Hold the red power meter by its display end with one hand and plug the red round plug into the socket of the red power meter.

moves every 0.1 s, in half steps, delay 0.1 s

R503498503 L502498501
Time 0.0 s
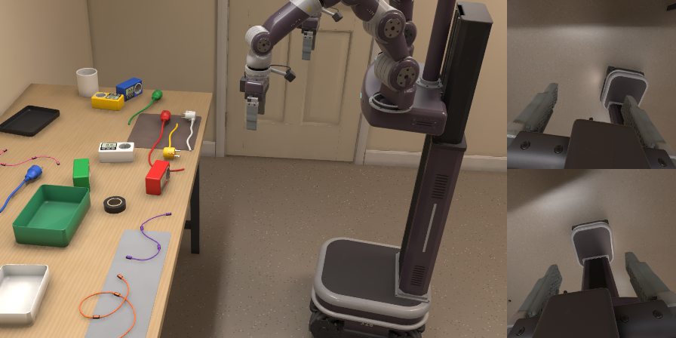C531 R557668721501600500523500597094e615576737 L512683618501600500523500597094e568590636

B501502500
B505506501
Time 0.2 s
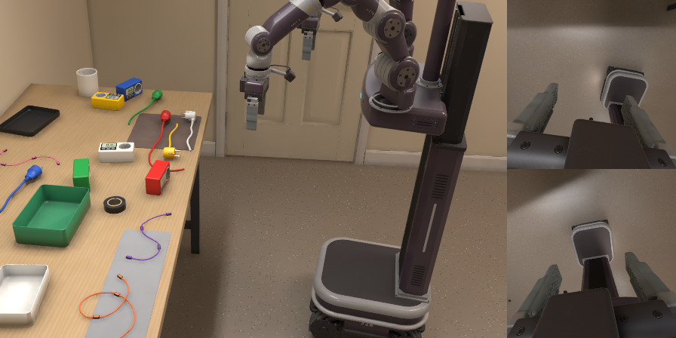C531 R557668721501600500523500597094e615576737 L511683618501600500523499597094e568590636

L503498500 B509512501
B514518502
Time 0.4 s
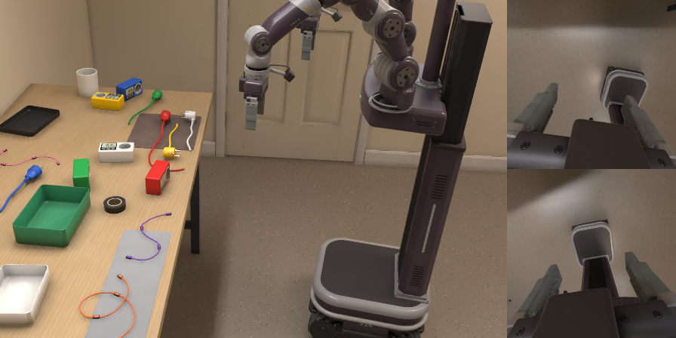C531 R556667720501600499523500597094e613576736 L511683617500600500522500597094e567590635

B518524502
R498500496 B523530503
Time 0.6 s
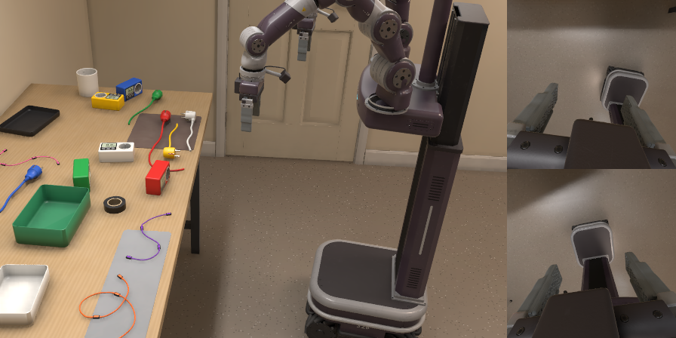C531 R553667718501600499523500597094e610576733 L508683615501600500522500597094e564590632

B526535504
B530539504
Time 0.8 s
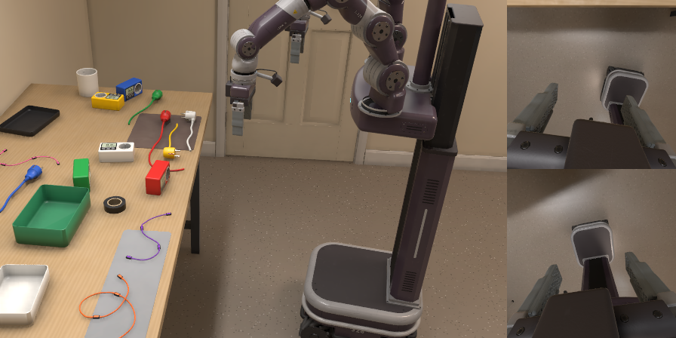C531 R545668710501600500522500597094e604576728 L500683607501600500522500598094e558590627

B533544504
B536548505
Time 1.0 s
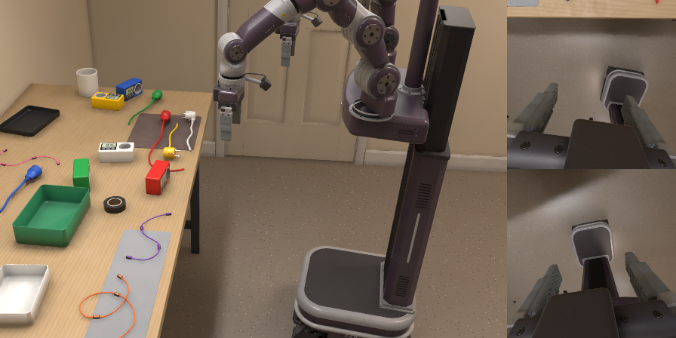C531 R536668703501600500522500598094e595576721 L492683599501600500521500598094e551590620

B539551506
B541554506
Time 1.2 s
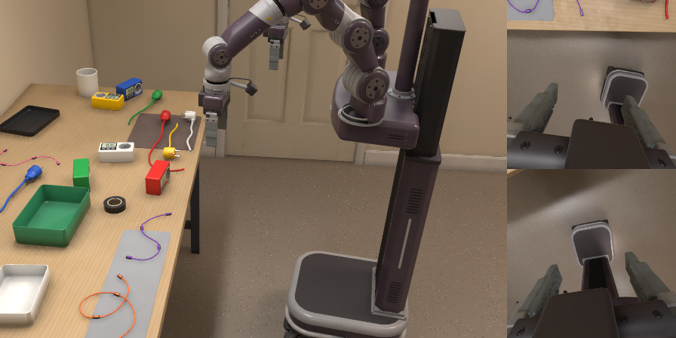C531 R526668693501600500521500598094e585576712 L483683590501600500520500598094e541590611

B542556505
B543557505
